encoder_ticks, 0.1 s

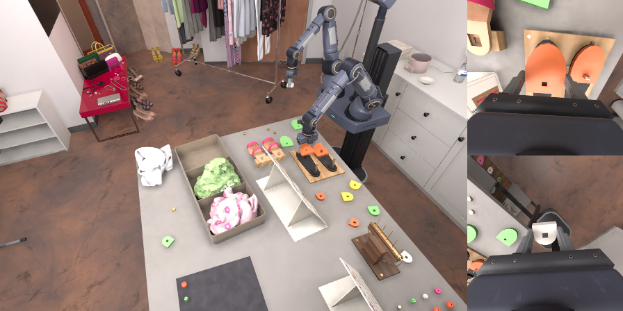R joints -6 7 -6 120 -24 55 53, 353 -250 206, 0 0 -100, -63 -78 0, 46. L joints -14 44 -31 92 2 45 -101, 505 271 91, 0 0 -100, -100 1 0, 79. Torso joints 558. Base. Camera 1206 1257 1241, -18 -68 -71, -95 32 -7
1981,2126,1983,3413,1777,2679,2652,46,1890,2549,1690,3100,2074,2556,896,79,558,0,0,2048

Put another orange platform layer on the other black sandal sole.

1981,2126,1983,3413,1777,2679,2652,36,1896,2566,1696,3107,2073,2531,896,75,558,0,0,2048
